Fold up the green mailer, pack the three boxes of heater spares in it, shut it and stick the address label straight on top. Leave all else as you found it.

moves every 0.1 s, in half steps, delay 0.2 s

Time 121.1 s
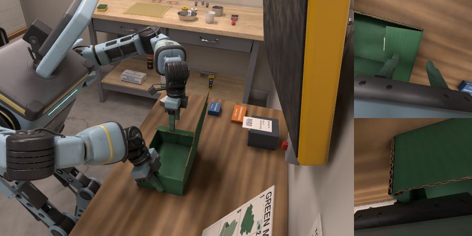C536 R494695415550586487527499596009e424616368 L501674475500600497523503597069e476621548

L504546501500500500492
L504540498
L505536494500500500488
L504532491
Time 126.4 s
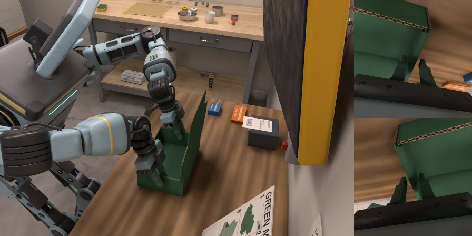C536 R494683415535593490528500596028e422612368 L510684475536593491525500597028e475623554

R460402440507500528500e464472478 L521464603506566512539e473508590
R454408428507500525500e461484469 L526486619502572504500e469524602
R454418424505500521500e466500465 L533498617500574503500e469532592
R461432431504500518500 L543504607502572501500e476534567
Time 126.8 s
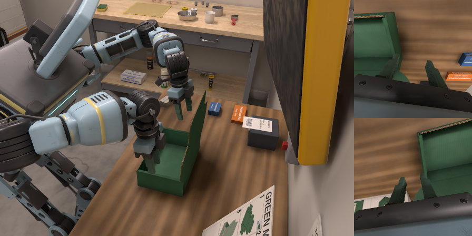C536 R487659405512599497527500596032e417606366 L512670491518598488557500582067e471619564

R469450447502500514500 L556506596502570501500e489540539
R484472471 L570510587502568501500e500536513
L578514580502568501500
L578512570501564498500
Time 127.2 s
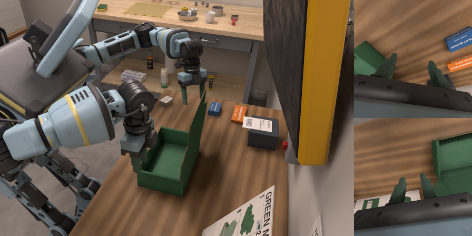C536 R479646392501600500526499596032e410605361 L523671513509598481590500543070e466627579

L574512565501560498500
L567508557501554498500
L554508548503544500500e524496443
L546506539503538500500e525492436
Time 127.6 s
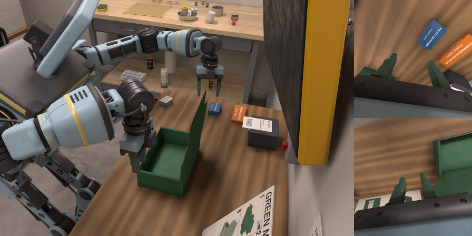C536 R479645392500600500526500596032e410604360 L539673529500598479600500498070e470632574

L537502530501530498500
L521502515501516498500
hold
hold
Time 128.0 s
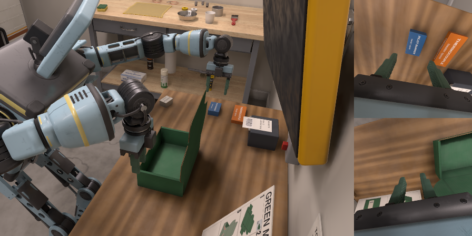C536 R479646392500600500526500596032e410605360 L547674537494598479596500474070e475631561

hold
L500500500500500500500
R500500500
R499498502
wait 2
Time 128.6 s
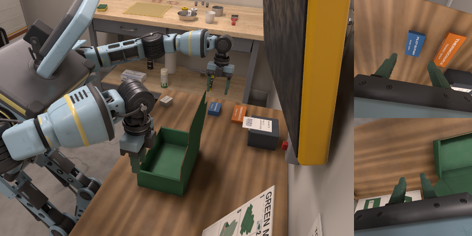C536 R479646392500600500526500596032e410605360 L548674537495598480596500473070e475631560

hold
L503538500
L503578500
R500500500 L502596501
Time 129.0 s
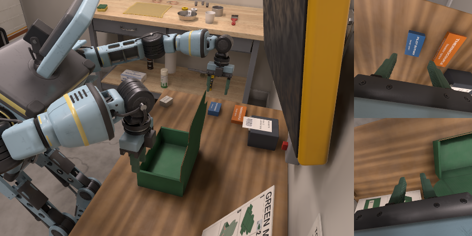C536 R479645392500600500526500596032e410604360 L548675537495598480596499473070e475631560

L500586503
L499568502
L500546500
L500524500
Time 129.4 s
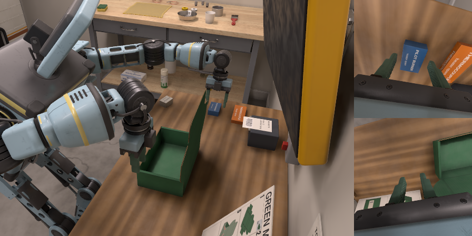C536 R479645392500600500526500596032e410604360 L548694537494598480596500473070e476640562

hold
L500500500
L500500500500500500497
hold
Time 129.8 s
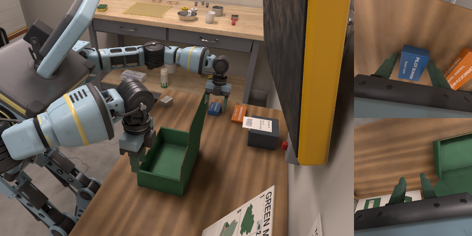C536 R479645392500600500526500596032e410604360 L548698537495598480596500473070e476643563

L500500500500500500497
hold
L500500500500500500497
hold
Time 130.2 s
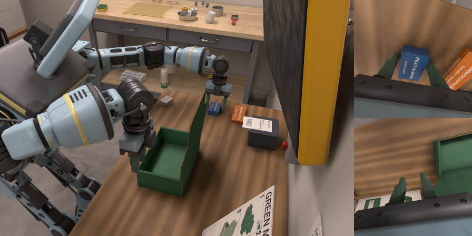C536 R479645392500600500526500596032e410604360 L548698537495598480596500473064e476643563

L500500500500500500497
hold
L500500500500500500497
hold
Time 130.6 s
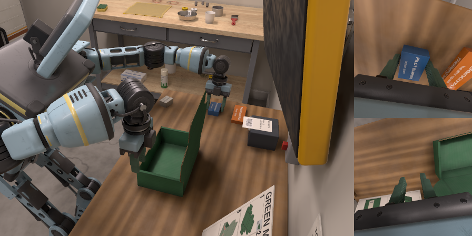C536 R479645392500600500526500596032e410604360 L548698537495598480596500473058e476643563

L500500500500500500497
hold
L500500500500500500497
hold
